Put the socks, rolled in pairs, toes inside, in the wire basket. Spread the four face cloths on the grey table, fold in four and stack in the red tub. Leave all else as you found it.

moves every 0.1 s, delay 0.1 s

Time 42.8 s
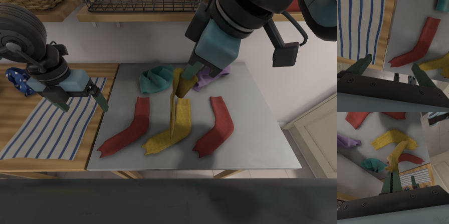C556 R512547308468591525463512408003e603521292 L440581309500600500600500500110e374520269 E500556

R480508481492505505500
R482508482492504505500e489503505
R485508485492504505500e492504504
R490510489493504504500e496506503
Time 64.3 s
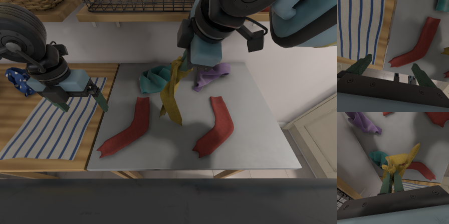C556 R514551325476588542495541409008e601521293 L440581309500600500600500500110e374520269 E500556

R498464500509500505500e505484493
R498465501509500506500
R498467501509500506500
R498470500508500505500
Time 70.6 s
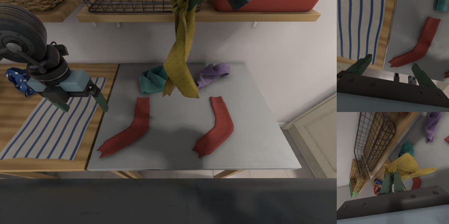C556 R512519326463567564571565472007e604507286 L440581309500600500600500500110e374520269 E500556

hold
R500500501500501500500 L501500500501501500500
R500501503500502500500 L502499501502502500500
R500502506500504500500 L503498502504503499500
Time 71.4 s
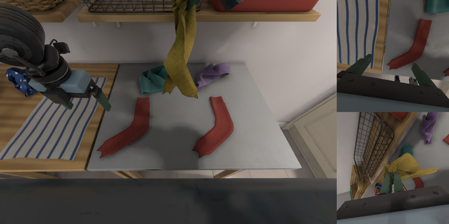C556 R512520330470567567567565465007e602507287 L443580310503600509600498492110e374520269 E500556

R500502511501509500500 L510496504510508498500
R501502510500510500500e490493501 L511496505511508498500
R500503508500509500500 L512496505511508498500
R500502506500508500500 L513495504510508498500
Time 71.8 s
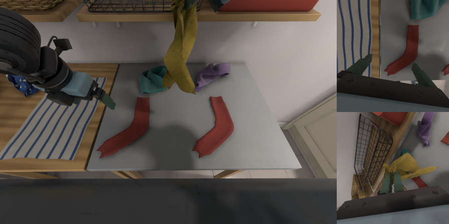C556 R512521334480567571562565456007e598504288 L448578313507597524598498480110e373520268 E500556

R500501505500508500500 L513495505511509498500
R500501504500509500500 L513495505511508498500
R499501503500509500500 L513495504510508497500e499498498
R499501503500509500500 L513496503509508497500
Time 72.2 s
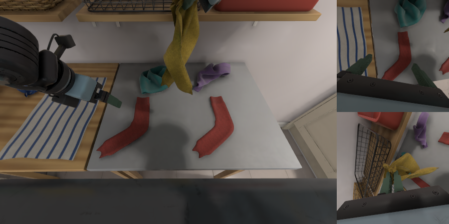C556 R512522336489567573555565448007e593503289 L453575315514591539594499467110e373521268 E500556

R499501503500510500500 L514496502508507497500
R499501503500510500500 L516496502508507496500
R498500503500510500500 L519495502508508495500
R498500502500510500500 L521495502508508494500
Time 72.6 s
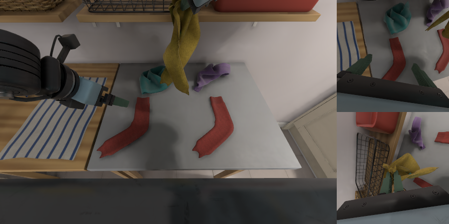C556 R512523338500567574547565440007e587501290 L460574316524585548590499456110e373521268 E500556

R498501502500510499500 L523494502509509493500
R499501502500510499500 L524494502509509494500
R499501502500510500500 L524494502509509494500
R498501501500509500500 L524494502509509494500e504502506
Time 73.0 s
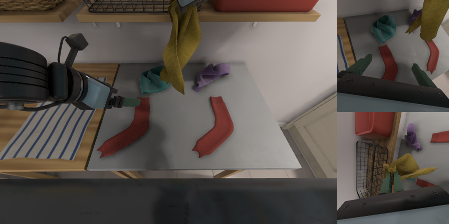C556 R511523339512567573538565434007e580499291 L471571317538575554583498444110e374523270 E500556

R498501501500508500500 L523494501509508494500
R499500501501508500500 L522495501508508495500
R499500501501507500500e490494498 L520496501507507495500
R498500501500505500500 L517496501506506496500
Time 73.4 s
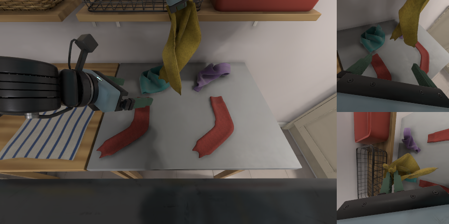C556 R510523339522567571529565430007e574498292 L481569317551564557575499434110e376525273 E500556

R498500500500504500500 L514496500504505497500
R500500500500503500500 L510497501503503497500
R500500500500502500500e497495497 L506499500502502498500
Re498495497 L503500500
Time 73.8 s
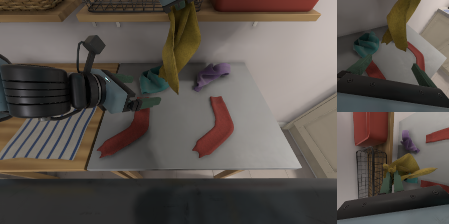C556 R510523339526567570525565428007e571496291 L486567317558558558571500429110e378527276 E500556

hold
hold
hold
hold
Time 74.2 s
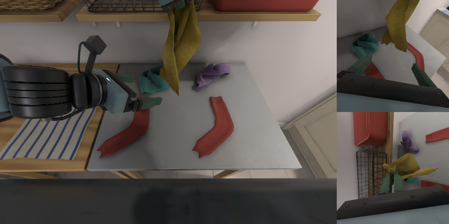C556 R510523339526567570524565428007e571495290 L487567317558558557570500429110e379527276 E500556

hold
hold
hold
hold
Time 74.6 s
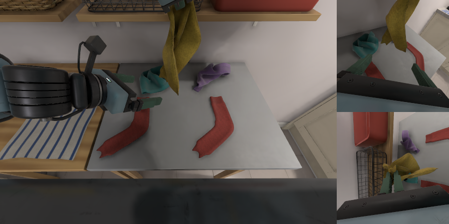C556 R510523339526567570524565428007e571495290 L487567317558558557570500429110e378527276 E500556

hold
hold
L501500500501499500497
L503499500501498500494
L506499500500496500500
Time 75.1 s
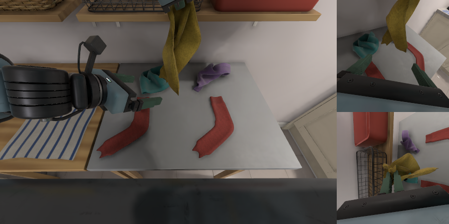C556 R510523339526567570524565428007e571495290 L487567317558557558571500429107e379528277 E500556

L508499501499494500496
L510499501500492500500
L511499500500491500497
L513499500500490500500
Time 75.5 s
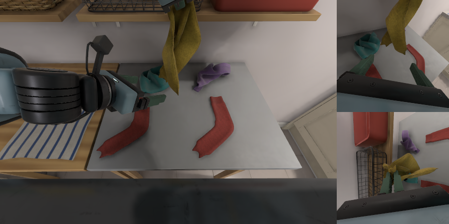C556 R510523339526567570524565428007e571495290 L490567318552557563577500436100e384527282 E500556

L514498501500489500497
L514499501500489500500
L513499500501490500497
L512499500501490500500
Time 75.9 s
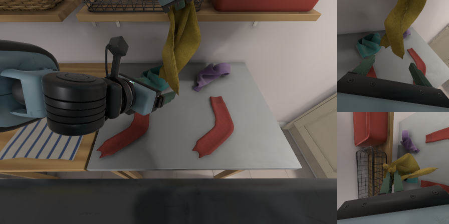C556 R510523339526567570524565428007e571495290 L496566318542558570586500449094e397526291 E500556

L511500501500490500496
L510501502500490500500e529493512
L509501502500490500495e527496510
L508502504500489500500e528499509
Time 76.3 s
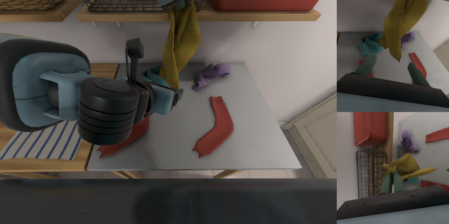C556 R510523339526567570524565428007e571495290 L501566318530557576593500463087e411524297 E500556

L509504506500489500496
L508506509500490500500
L507507510500491500496
L506508510500493500500
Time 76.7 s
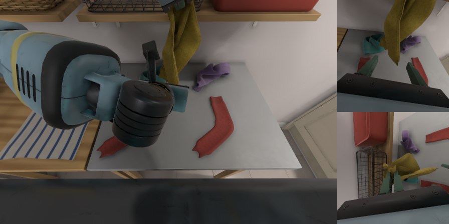C556 R510523339526567570524565428007e571495290 L505568321518557580598500479078e423525301 E500556

L505508510500496500495
L505509514
L504511517500500500496
L503513519
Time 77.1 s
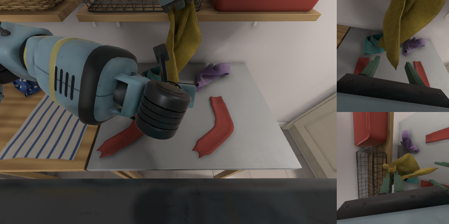C556 R510523339526567570524565428007e571495290 L507572326512557581599500486069e428527302 E500556

L503514519500500500495
L502511516
L502507511
L501503505
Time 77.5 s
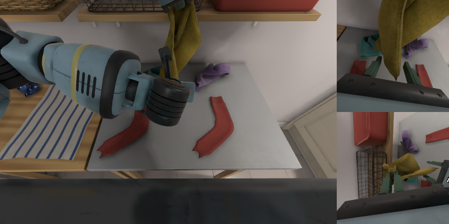C556 R510523339526567570524565428007e571495290 L509577334512557581599500486060e428530303 E500556

L500501501
hold
hold
L500500500500500500460
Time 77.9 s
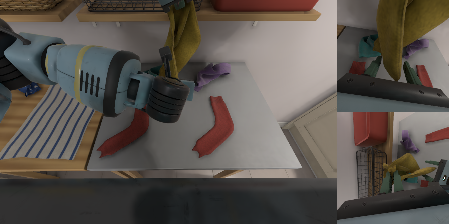C556 R510523339526567570524565428007e571495290 L509578335512557581599500486060e428531303 E500556

L500500500500500500460
L500500500500500500460
L500500500500500500460
L500500500500500500490
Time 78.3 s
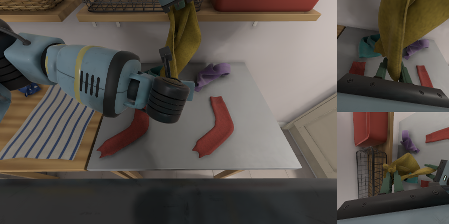C556 R510523339526567570524565428007e571495290 L509578335512557581599500486020e428531303 E500556

L500500500500500500493
L500500500500500500495
L500500500500500500491
L500500500500500500491
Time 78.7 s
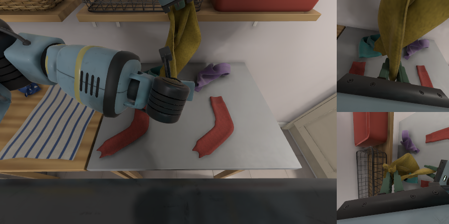C556 R510523339526567570524565428007e571495290 L509578335512557581599500486017e428531303 E500556

L500500500500500500491
hold
hold
L500500500500500500495
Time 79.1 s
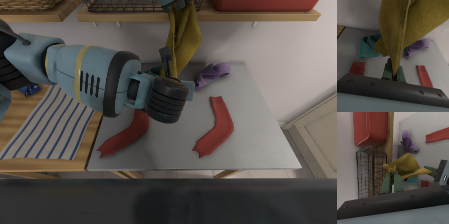C556 R510523339526567570524565428007e571495290 L509578335512557581599500486007e428531303 E500556

hold
hold
hold
hold
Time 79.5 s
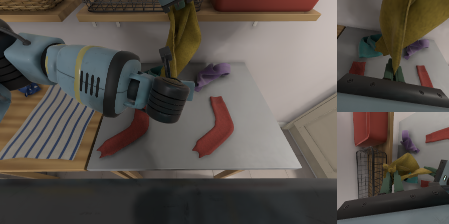C556 R510523339526567570524565428007e571495290 L509578335512557581599500486003e428531303 E500556

hold
L500500499500502500500
L499500498500504500500
R500500499500498500500 L498499498500507500500
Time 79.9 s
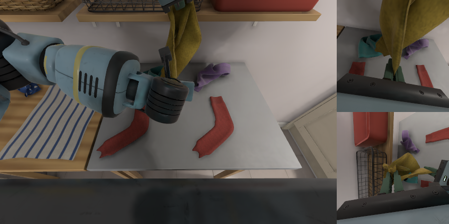C556 R510523339526567570524565428007e571495290 L509578335513557581599500484003e427531303 E500556

R500500498500497500500 L497499497500510500500
R500500497500496501500 L496499496500512499500
R500500497500496501500 L496499495500514499500
R500500497500495500500 L495500494499516500500
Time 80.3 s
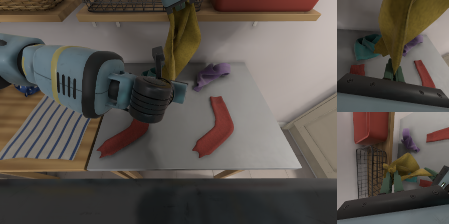C556 R510523338522567571528565430007e573495290 L507578334526557578595500468003e420530301 E500556

R500500496500494499500 L495500494499517500500
R500500496499494500500 L495499495500517500500
R500500496499494500500 L495499495500518500500
R500500495500494500500 L494499495500517500500
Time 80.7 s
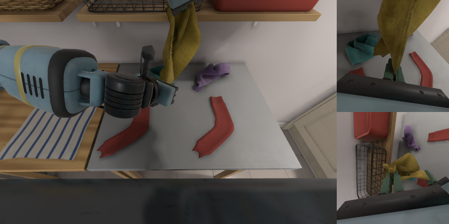C556 R510523337516567572534565432007e576496290 L505577331545557569584500445003e407530297 E500556

R500500495500493500500 L494500496500516500500
R500500495500493500500 L495500497500516500500
R500500495500493500500 L496500498500515500500
R500500495500493500500 L495501499500516500500
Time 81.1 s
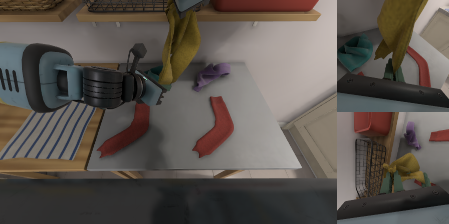C556 R510523334508567574541565436007e581497290 L502577330560557555568500426003e396528291 E500556

R500500495500493500500e505501499 L495501500500517500500e492479490
R500500495500493500500e511500498 L495501501499518500500e500469491
R501500495500493501500 L496501501499518500500e511457494
R501500496500494500500 L497500502500516500500e526443495
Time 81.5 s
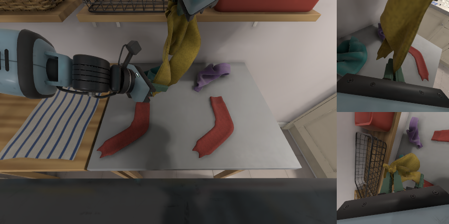C556 R510523332500567574548565441007e585497289 L500578330573558537546499411003e392520287 E500556

R501500497500495500500 L496499504501514499500e537442496
R500500497500495500500 L494498504501513499500e533459497
R500500497500495500500 L493500502500514501500e520482500
R499500497500496500500 L494502501499514501500e509497503
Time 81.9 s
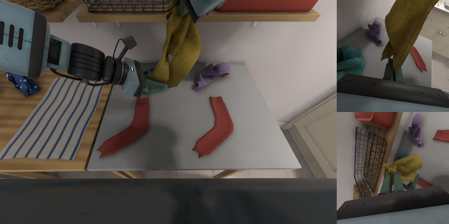C556 R510523331494567574552565445007e588498289 L498577332580556522526500404003e404499285 E500556

R499500497500497500500 L495502501499512500500e505503504
R500500498500498500500 L496502501499509500500e502505504
R500500499500498500500 L498501501500506500500
R500499499 L500499501500504500500
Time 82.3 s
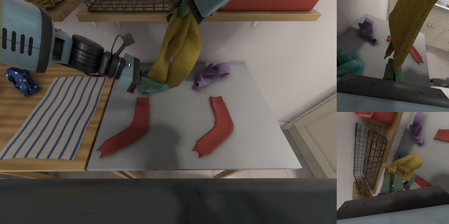C556 R510523329491567574554565447007e590499288 L496578332582557508510499401003e407499286 E500556

L500501500
hold
hold
hold
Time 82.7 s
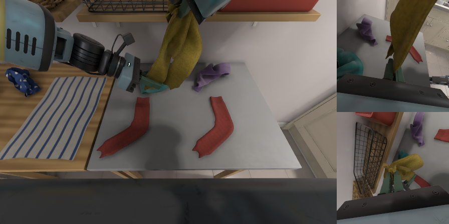C556 R510523329490567574555565448007e591499288 L496578332582557506508499400003e408499287 E500556

hold
hold
hold
hold
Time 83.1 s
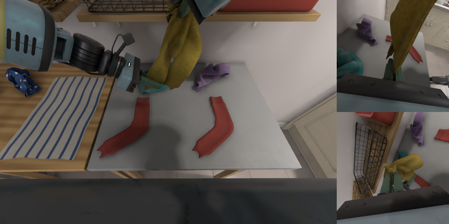C556 R510523329490567574555565448007e591499288 L496578332582557506508499400003e408499287 E500556

hold
L501499501500500500513
L501499503500500500528
L502499505
L503499506500500500540
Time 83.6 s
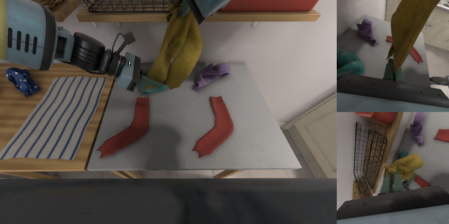C556 R510523329490567574555565448007e591499288 L496578333582557506508499400003e408499287 E500556

L505498506500500500540
L505498506500500500535
L505499505
L505500504
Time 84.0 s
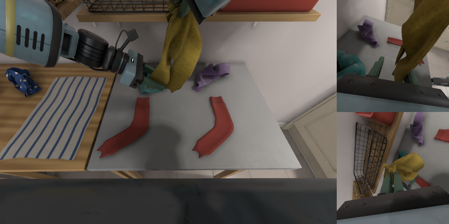C556 R510523329490567574555565448007e591499288 L498577336582557506508499400054e411499288 E500556

L507502503
L508503503
L509504503
L510505502
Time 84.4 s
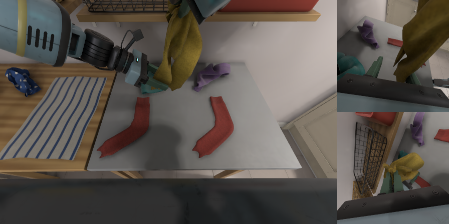C556 R510523329490567574555565448007e591499288 L501578337582557506508499400055e413500289 E500556

L511505502
L510504502
L509505501
L508505501
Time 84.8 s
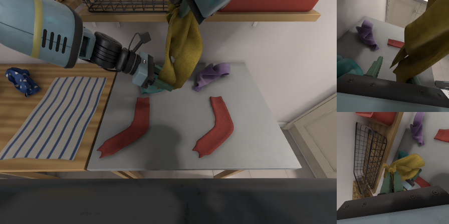C556 R510523329490567574555565448007e591499288 L506580338582557506508499400055e417502292 E500556

L506503501
L503501501
L501501500
hold
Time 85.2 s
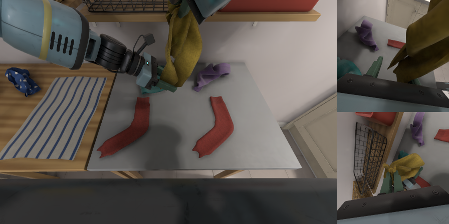C556 R510523329490567574555565448007e591499288 L508581338582557506508499400055e418503293 E500556

hold
hold
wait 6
L504502500500500500493
L509504499500500500485
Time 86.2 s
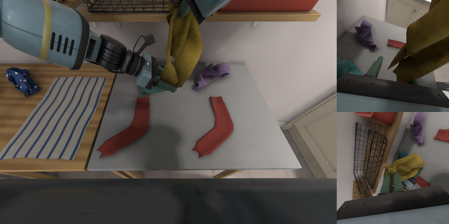C556 R510523329490567574555565448007e591499288 L508581338582557506508499400055e418503293 E500556

L510506498
L509505499
hold
L502501499
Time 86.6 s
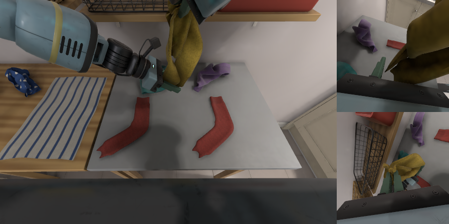C556 R510523329490567574555565448007e591499288 L512584338582557506508499400040e421505294 E500556

hold
L500500500
hold
L500500500500500500480
hold
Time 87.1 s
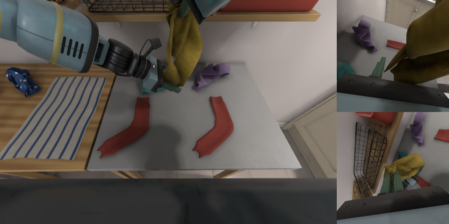C556 R510523329490567574555565448007e591499288 L512584338582557506508499400040e421505295 E500556

hold
hold
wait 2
L500500500500500500490
L500500500500500500490
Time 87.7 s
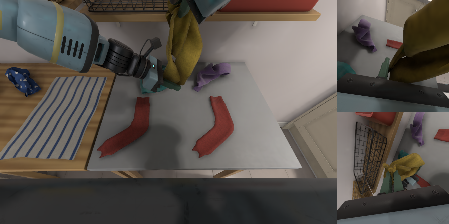C556 R510523329490567574555565448007e591499288 L513584338582557506508499400020e421506295 E500556

L500500500500500500490
L500500500500500500495
L500500500500500500495
L500500500500500500495
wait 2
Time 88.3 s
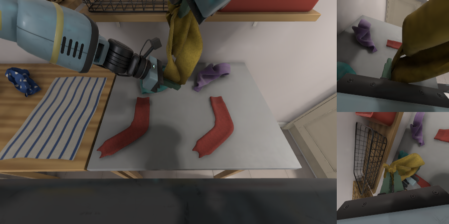C556 R510523329490567574555565448007e591499288 L513584338582557506508499400009e421506295 E500556

hold
hold
hold
L500500500500500500490
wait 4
R499500500499500500500 L500499500501499499500
R499499500498500501500 L499498499501498497500
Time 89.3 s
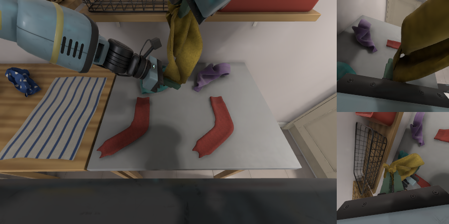C556 R510523329490567573555565448007e591499288 L513584338582557506508500400004e421506295 E500556

R498498500497501503500 L499497498501497495500
R497497501496501504500 L499496497502497493500
R495496501495501504500 L498495497502496491500
R495496500494501504500e495506505 L497494496502495489500
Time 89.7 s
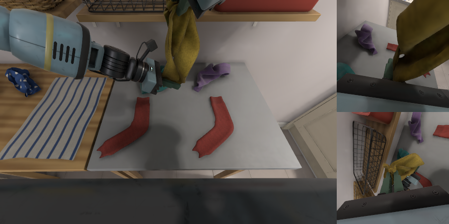C556 R509522330488570570551565444007e590500289 L512582336586550511512501401004e414510295 E500556

R494495500493502505500e494511508 L497493496503494488500
R494495501493502506500e494510507 L497492496503494487500
R495495501493502506500e496504503 L496492496503494487500
R495494500493502506500 L496492495503494487500
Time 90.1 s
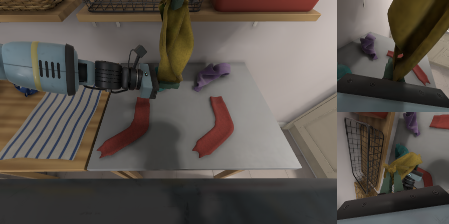C556 R506520330484576563544562436007e588503291 L511579334592533521521501402004e399527292 E500556

R494495500493501505500 L496492496503494487500
R494495500494501505500e498496499 L496493496503494488500
R496496500495502505500e499495498 L496494496503495490500
R497496500496502504500 L497495497502496492500
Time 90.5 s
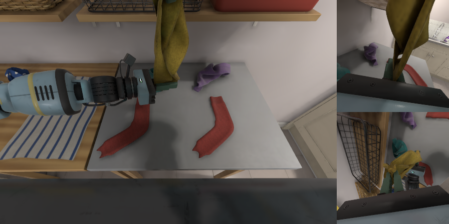C556 R504518330478580555538559429007e586503292 L509576332594515530530501405004e389551286 E500556

R498497500497501503500 L498497499501497494500
R499498501498500502500 L499498499501498496500
L499499499501499498500
R500500500 L500500500
